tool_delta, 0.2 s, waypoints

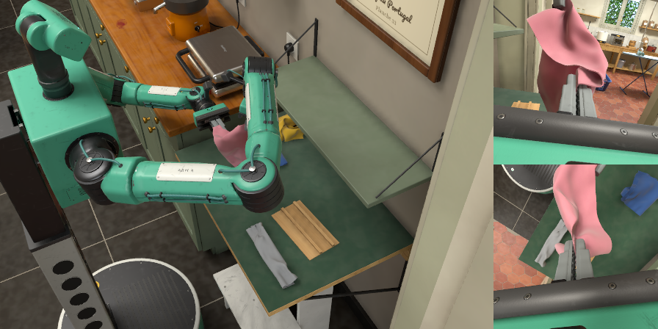R -49 1095 1196, -17 98 5, 33 0 95, 3. L -136 1198 1282, 42 -9 -90, -91 -1 -42, 2. Base. Camera 1504, -4 72 69, 100 5 0

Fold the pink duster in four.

R497497516497501516497 L511501490501498500498
